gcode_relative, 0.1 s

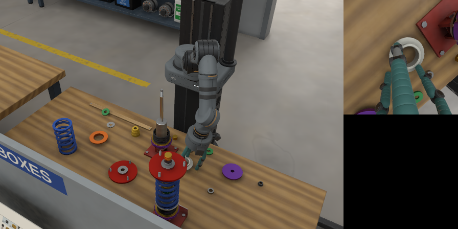R 488 243 26, 1 -21 -98, 5 -98 21, 71. Base. Camera 1411 663 1159, -67 -37 -65, -50 87 2

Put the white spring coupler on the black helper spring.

G91 G1 X0.9 Y-1.1 Z14.0 A-0.1 B0.1 C0.0 S67.3
